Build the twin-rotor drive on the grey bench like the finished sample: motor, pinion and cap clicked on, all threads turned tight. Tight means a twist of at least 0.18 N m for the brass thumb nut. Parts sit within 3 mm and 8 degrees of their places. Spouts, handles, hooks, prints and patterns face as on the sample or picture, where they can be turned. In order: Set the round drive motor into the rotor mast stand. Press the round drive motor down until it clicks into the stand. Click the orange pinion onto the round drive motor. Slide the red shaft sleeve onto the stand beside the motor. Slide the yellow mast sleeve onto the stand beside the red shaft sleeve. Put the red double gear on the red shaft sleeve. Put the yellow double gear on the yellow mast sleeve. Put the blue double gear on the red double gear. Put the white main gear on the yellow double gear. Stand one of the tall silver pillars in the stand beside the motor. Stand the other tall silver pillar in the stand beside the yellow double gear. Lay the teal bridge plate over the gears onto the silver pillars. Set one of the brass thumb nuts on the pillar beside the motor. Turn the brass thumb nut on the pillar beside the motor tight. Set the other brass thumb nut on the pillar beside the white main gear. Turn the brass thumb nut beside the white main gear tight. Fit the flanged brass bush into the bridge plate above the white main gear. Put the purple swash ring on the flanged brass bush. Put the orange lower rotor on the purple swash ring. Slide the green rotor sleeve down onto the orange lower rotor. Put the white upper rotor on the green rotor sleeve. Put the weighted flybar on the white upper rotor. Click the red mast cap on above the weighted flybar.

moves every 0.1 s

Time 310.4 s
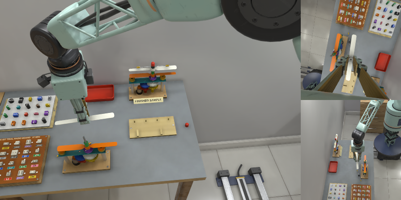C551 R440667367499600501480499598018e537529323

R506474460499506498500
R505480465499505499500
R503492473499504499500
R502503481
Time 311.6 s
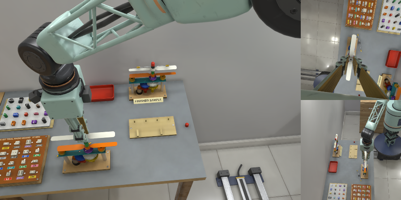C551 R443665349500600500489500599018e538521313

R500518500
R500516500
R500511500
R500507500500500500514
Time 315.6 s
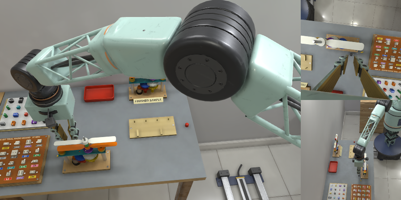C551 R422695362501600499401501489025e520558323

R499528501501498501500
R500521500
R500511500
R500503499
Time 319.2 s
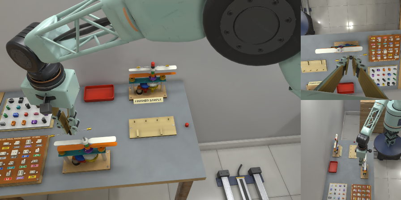C551 R431668357498600501401498511013e531535318

R528465483499510498500
R527474484499508497500
R522487487499506498500
R516499491499505498500
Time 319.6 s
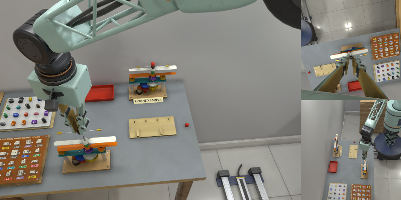C551 R442658351498600501403498523013e540519313

R508510495
R502514498
R500511500
R500507500
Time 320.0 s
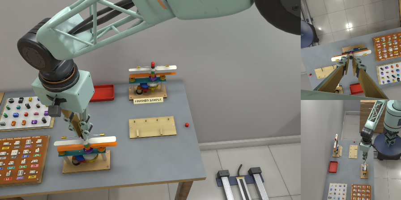C551 R443663350500600500403500524013e539520313

hold
hold
hold
hold
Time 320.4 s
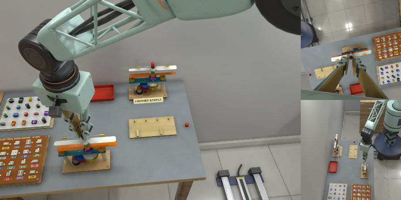C551 R443663350500600500403500524013e539520313

R500508500
R500514500
R500513500
R500506500500500500514
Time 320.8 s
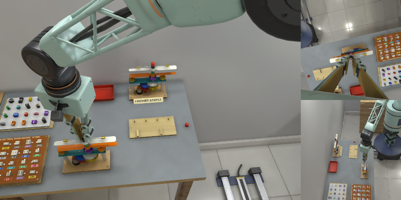C551 R443668350500600500403500524013e538522314

R500502500
hold
hold
hold
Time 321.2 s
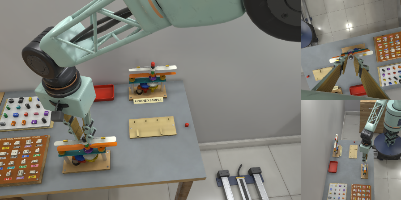C551 R443668350500600500403500524027e537523314

hold
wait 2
R500495500
R501489500
R505483502500501500500
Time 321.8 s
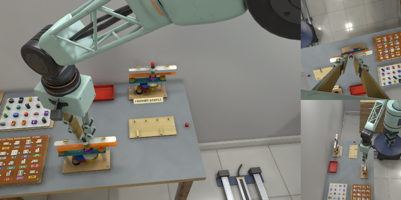C551 R443666350500600500403500524027e538521314

R510482505500503500500
R520490509500506500500
R530500513500508500500
R539509517500510500500
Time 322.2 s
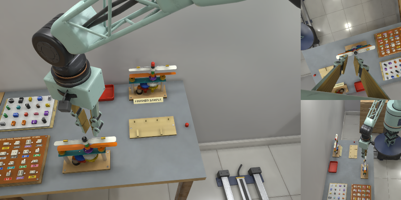C551 R451662354499600500405499532027e544514315

R544514519500513499500
R545517520499514499500
R546519520499513499500
R546519520500513499500
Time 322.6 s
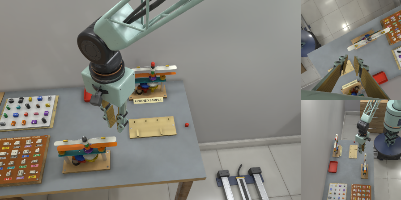C551 R471669363499600500413499550027e553509322

R545519519500513499503
R545519519500513498500
R545519520500513498500
R545519519501513498500
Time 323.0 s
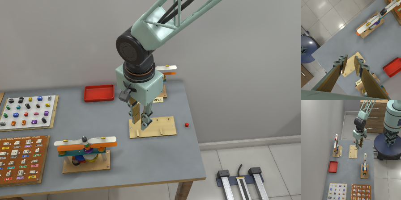C551 R491677372499600499425500566030e560506330

R545519520501513499500
R545519519500514499500
R545518520500514499500
R545519519500513498500
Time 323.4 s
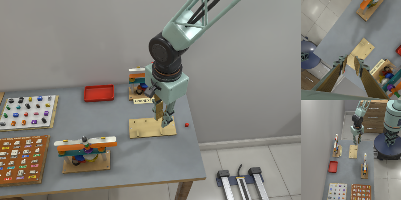C551 R510686381498600500441499581030e567506339

R545520519501513498500
R543521519501513499500
R541521518500512499500
R533520514500510498500
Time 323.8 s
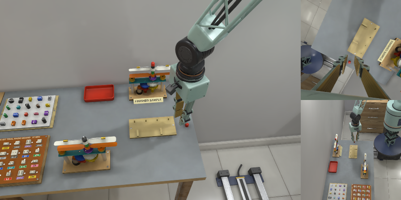C551 R529695389499600499458500591030e573508350

R523518510501507498500
R513513505
R505508502501501499500
R501504500
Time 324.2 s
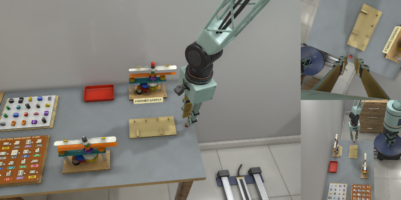C551 R536701392499600500464500593030e574511355

hold
hold
R499500500
hold
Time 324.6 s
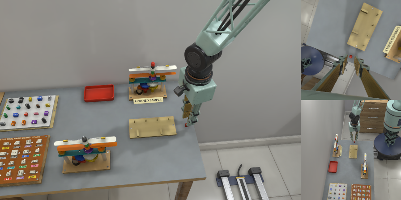C551 R536701392500600500464500593030e574511354

hold
R500504500
R500509500
R500514500
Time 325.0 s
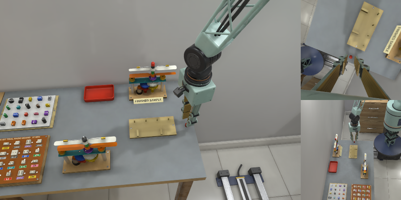C551 R536703392500600500464500593030e573513355

R500515500
R500514500
R500511500
R500508500
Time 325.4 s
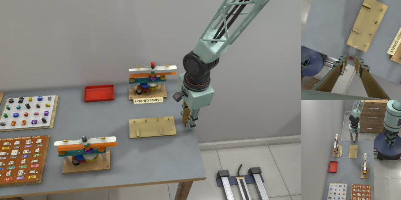C551 R536709392500600500464500593030e570517358

R500505500
hold
hold
R500500500500500500470
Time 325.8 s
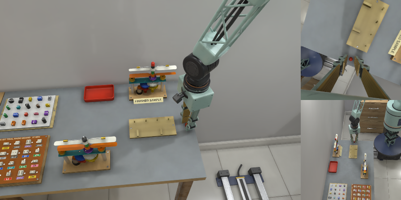C551 R536711392500600500464500593030e570518358

hold
hold
hold
hold
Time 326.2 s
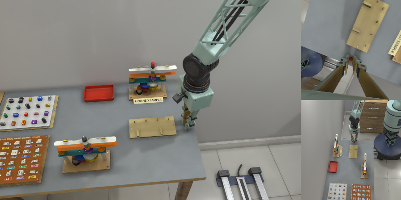C551 R536711392500600500464500593014e570518358

hold
hold
hold
R500493500
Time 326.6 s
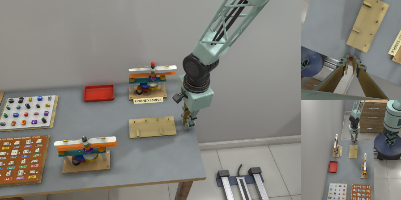C551 R536711392500600500464500593014e570518358

R499486500
R495477498
R488472494500501500500
R476470488499503499500
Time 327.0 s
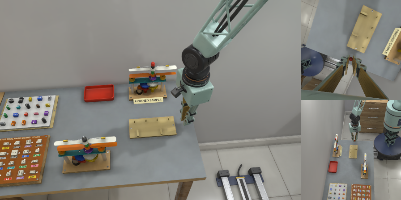C551 R532700390499600501465499594014e572512353

R465471485499504499500
R458475482499503500500
R455476480500503500500
R455478480500504501500
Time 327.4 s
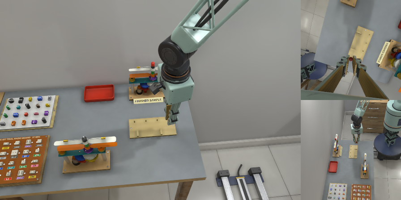C551 R514688382501600501470500595014e567507342

R455479480499504501500
R455479480499503501500
R454479479499503501500
R455479480499504501500
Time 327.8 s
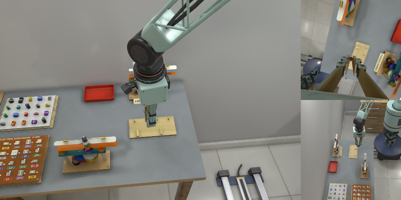C551 R495679373502600500476500597014e561507332

R455479480499504502500
R455480480500503502500
R455479480500503501500
R455479480500503501500
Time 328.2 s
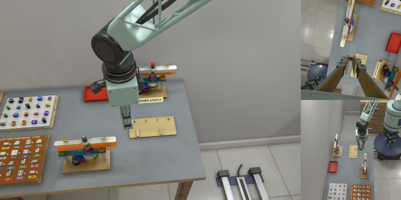C551 R475669364501600501481500598014e554508323

R455480480499504501500
R454480480499504502500
R455481481500503502500
R457484481500503501500
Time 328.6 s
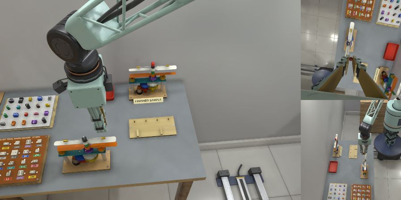C551 R455660355501600501486500599014e547512316

R461490483500504501500
R468498487
R479507491
R489514496
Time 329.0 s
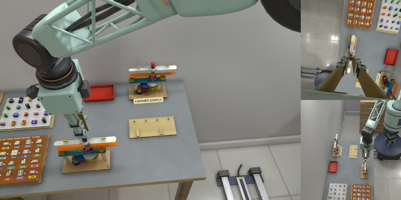C551 R443660349502600501489500599014e540519312

R497515499
R500511501
R501506501
hold
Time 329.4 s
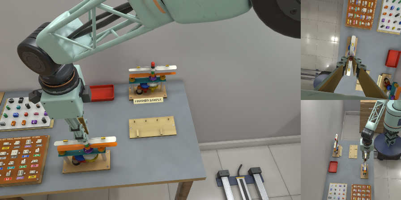C551 R443664349500600500489500599014e538521313

R500501500
hold
hold
R500505500
R501510500
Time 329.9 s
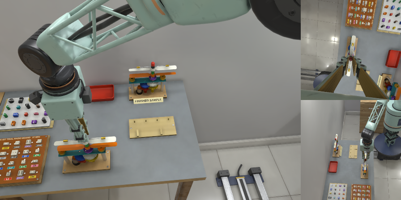C551 R443666349500600500489500599014e538521313

R501513500
R501515500
R501518500
R502521500
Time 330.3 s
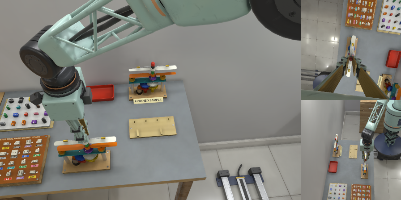C551 R443666349500600501489499599014e538521313

R502522500
hold
hold
R501513500
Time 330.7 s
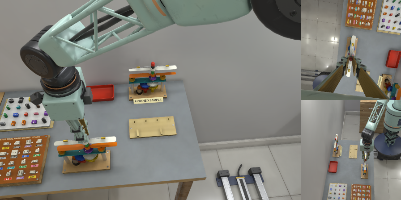C551 R443666349500600500489499599014e538521313

R500505500
R500501500
R500498500
hold
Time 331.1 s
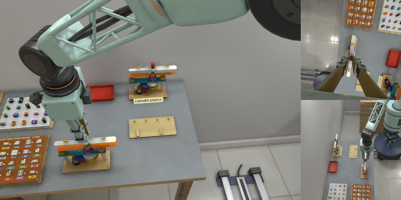C551 R443666349500600500489500599014e538521313

hold
hold
R500498500500500500514
hold
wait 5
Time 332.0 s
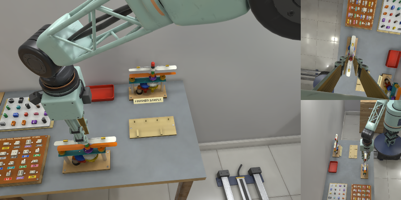C551 R443665349500600500489500599028e538521313

hold
hold
hold
hold
R500494500
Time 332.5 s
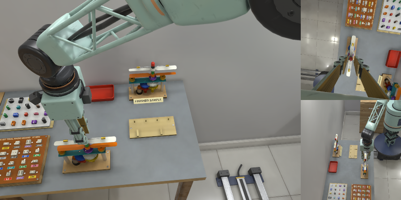C551 R443665349500600500489500599028e538521313

R500486500
R500474498
R501465494500500500540
R502458486500500500540
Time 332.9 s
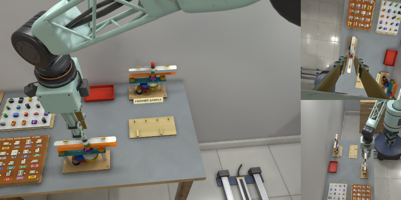C551 R443655348500600500489500599028e541516311

R502454480500500500540
R501458478499500499540
R502463478499500499529
R501473481
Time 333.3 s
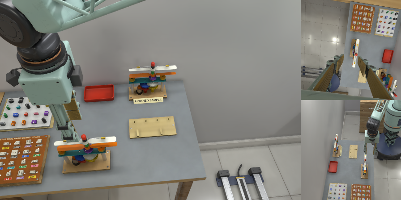C551 R444637339499600500489500599069e548506304

R502482484
R500494491
R500502495
R500504498
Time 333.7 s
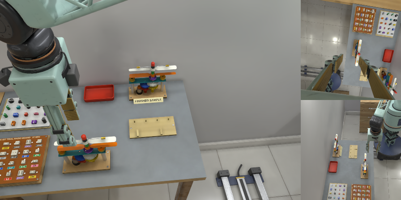C551 R444632334500600500489500599070e549504301

hold
hold
hold
hold
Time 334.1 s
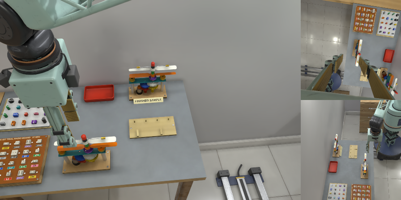C551 R445633334500600500489500599070e549504302

hold
hold
hold
hold
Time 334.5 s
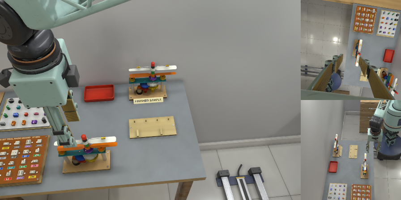C551 R445633334500600500489500599070e549504302

hold
hold
hold
hold
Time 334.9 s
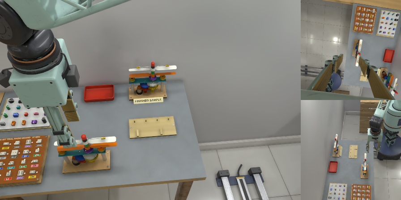C551 R445633334500600500489500599070e549504302

done
